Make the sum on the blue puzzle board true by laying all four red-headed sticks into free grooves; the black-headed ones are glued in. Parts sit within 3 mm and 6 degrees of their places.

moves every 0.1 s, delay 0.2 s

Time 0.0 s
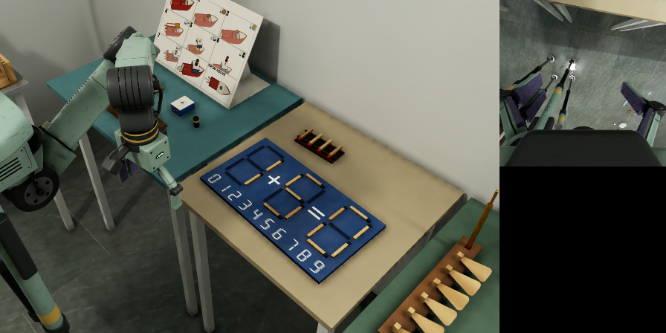C545 R452681415500600500579500438120e433655496

hold
B504498499
B515491497
B529483493
B541477491
B546474489
B544475490
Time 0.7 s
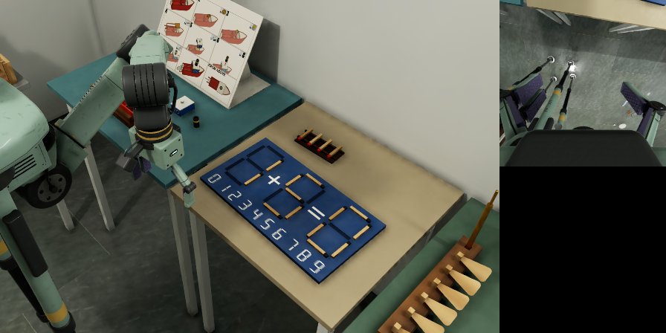C545 R464681417500600500578500437120e446655499

B536480492
B525486494
B510494497
hold
hold
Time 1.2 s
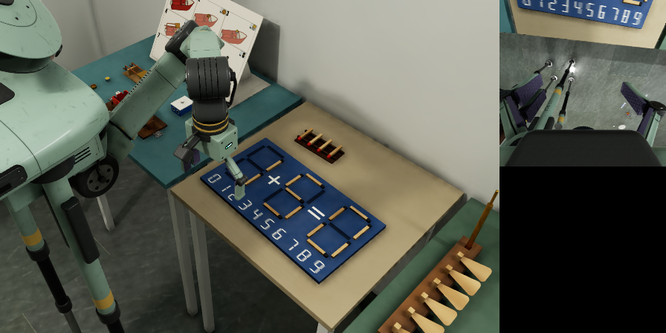C545 R483681422499600500576500435120e467655503

hold
hold
hold
hold
R508503509500500500460
R517506519500500500460
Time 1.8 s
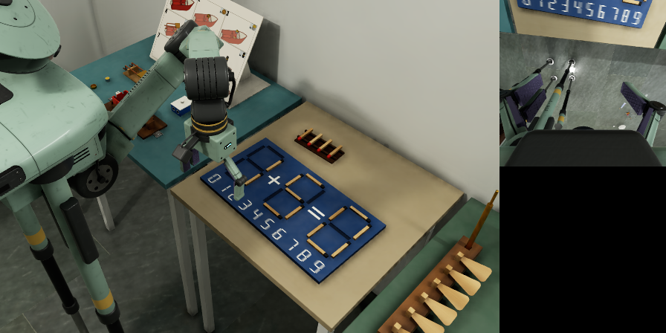C545 R482681421500600500576500435120e466655503

R527509531500501500460e491514518
R536511540e483510523
R540512545e480507522
R542513547e480504519
R542514547500501499500e485507515
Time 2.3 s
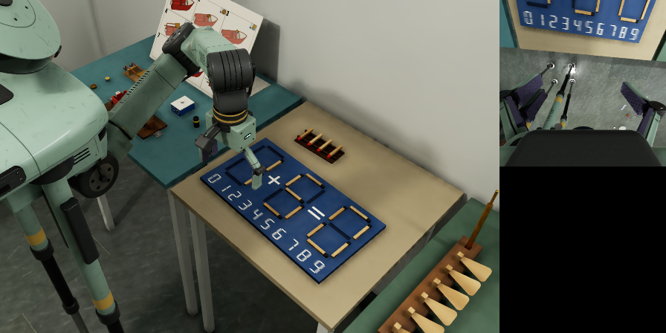C545 R495685436499600500575500434120e460661513

R542514547501501499460e486501511
R542514547501501499460e490501508
R542514547501501499460e498507505
R542516546500501499460
R543517547500501499460e503505500
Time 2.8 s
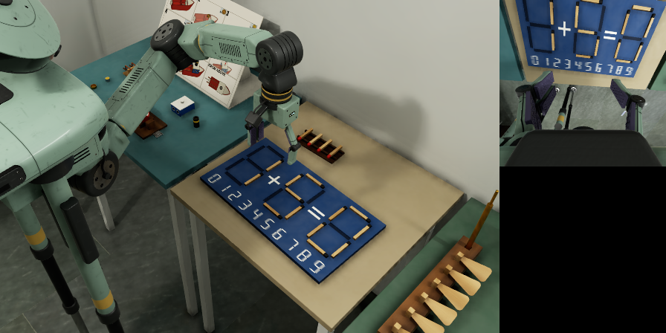C545 R517693461499600500574500433084e455664518

R541517546501501499460e503498497
R541517545501501498460e509503495
R541520544501501498463
R541524545
R539528543
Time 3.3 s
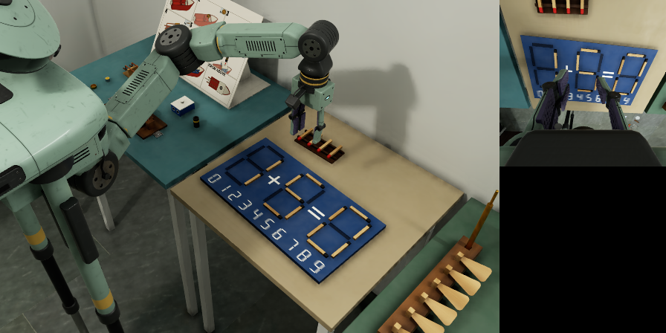C545 R539702487499600499573500431038e460668516

R537534540501501499500
R532543534
R524548524
R514545514501501498500
R507537506
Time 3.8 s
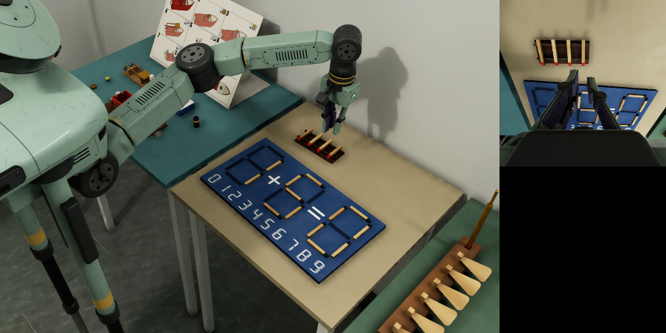C545 R558721508498600499572500431015e471679511

R503524501
R501512500
R500505500
hold
hold
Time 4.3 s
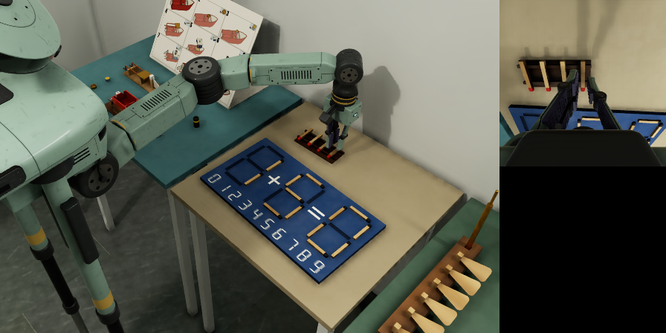C545 R560735510500600500571500430015e470685512

hold
R500504500
R500508499
R500510499
R500508500500499500492
R500505500
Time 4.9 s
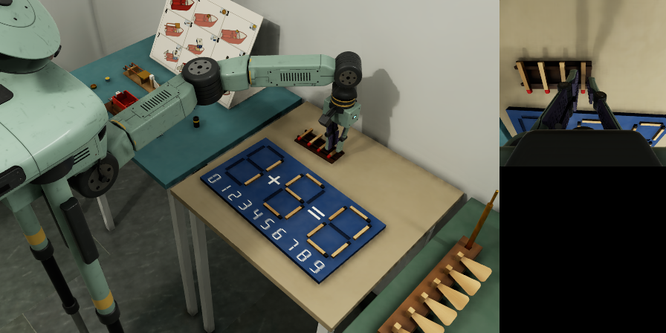C545 R560738510500600500571500430015e470686513

R500502500
hold
hold
hold
hold
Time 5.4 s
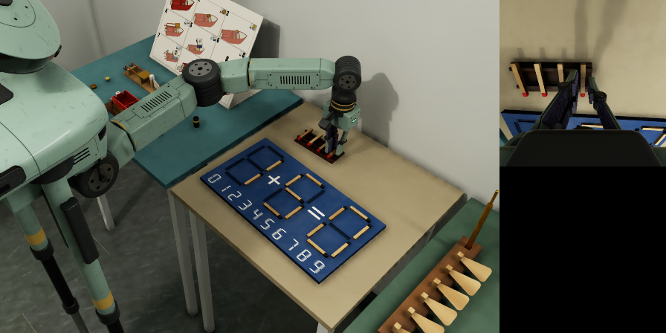C545 R560740510500600500572500431011e470687513

hold
hold
R500490497500497500500
R499480491500492500500
R498479473500482500500
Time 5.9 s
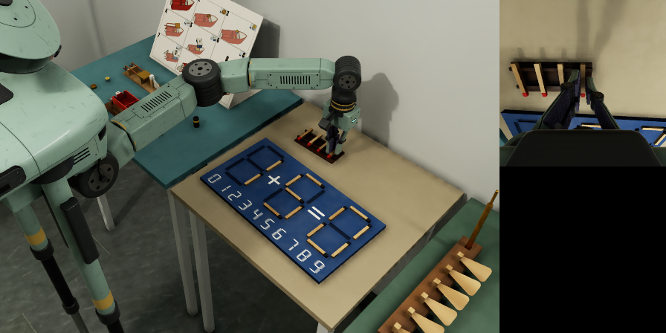C545 R560738510500600500573500432008e470686513

R497484455500472500500
R495491443500466501500
R494495441500465501500
R495498441500465500500
R495500439499465500500
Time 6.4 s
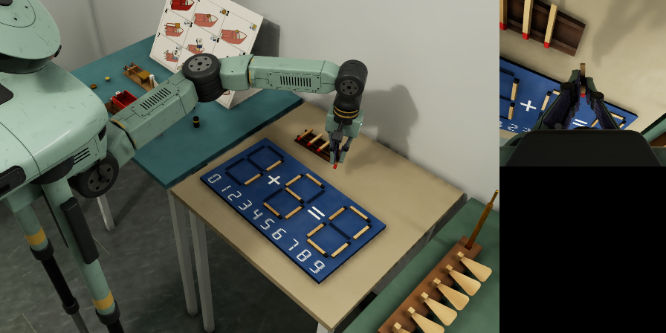C545 R558731487500600500597500475008e472681510

R495501442499466500500
R495502440499465500500
R495504440500465500500
R496507445500466500500
R497512457499472500500
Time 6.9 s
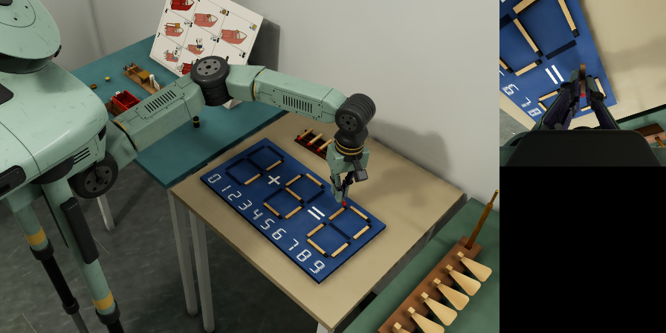C545 R556732454500600501592500539008e479678501

R497516473499479500500
R498515486499488500500
R500510496
hold
R500502500
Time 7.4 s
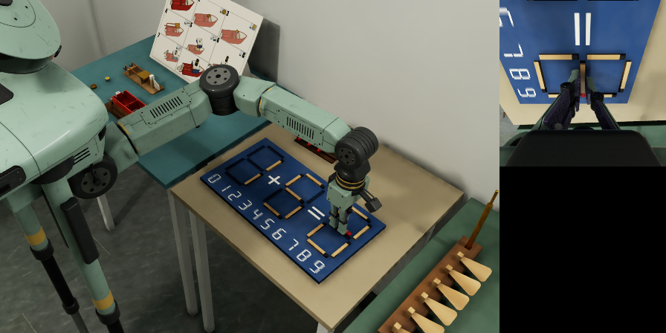C545 R555738440500600500575500566008e483680495

hold
hold
hold
R500501501
R500503501
R500504500
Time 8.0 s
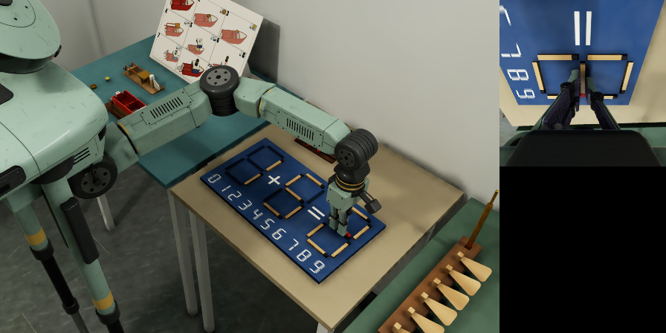C545 R555739440500600500575500566008e483681496

R500504500
R500504500
R500504500
hold
hold
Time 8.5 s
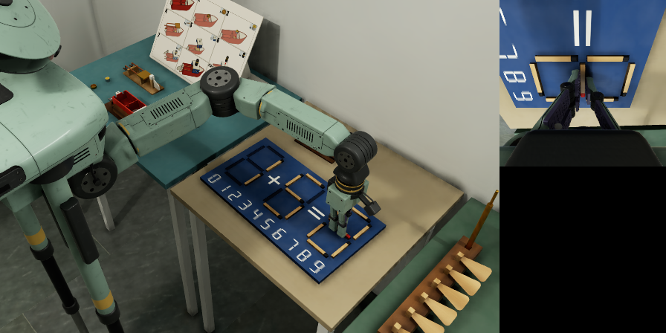C545 R555741441500600500575500566008e483682496

hold
R500500500500500500507
hold
hold
hold
R500494501500502500500
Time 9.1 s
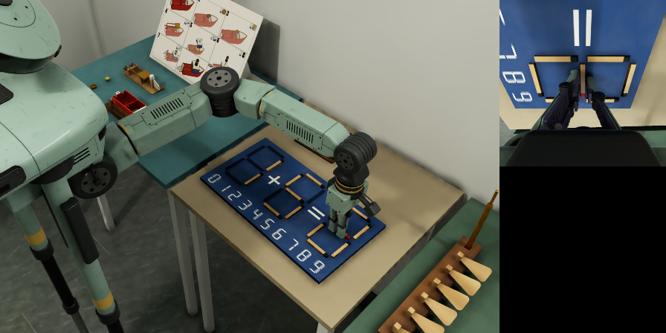C545 R555741441500600500575500566015e483682496

R500483503500505500500
R500477517500513500500
R500479539500524500500
R500486555500531500500
R499492562500534500500
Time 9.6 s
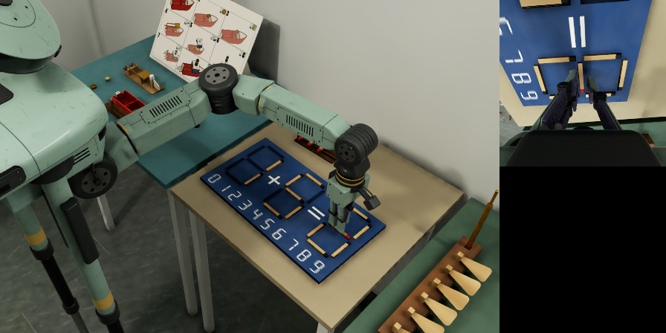C545 R555734446500600500584500554015e480679499

R499496563500534501500
R500498563500534501500
R500500564501535500500
R500500563501535499500
R499501564500535500500
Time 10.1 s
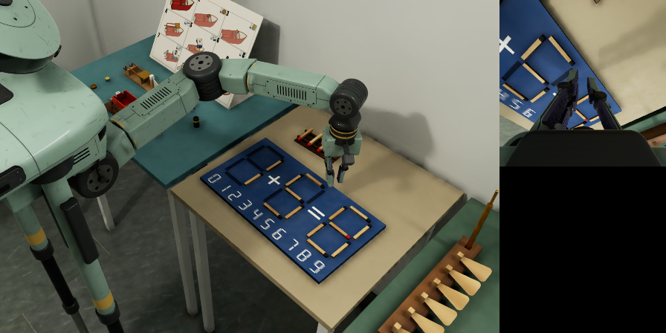C545 R554731479500600499600500495015e470681512

R499502564500535500500
R500505557501532500500
R500508543501525500500
R500510526501516500500
R500510511501508500500
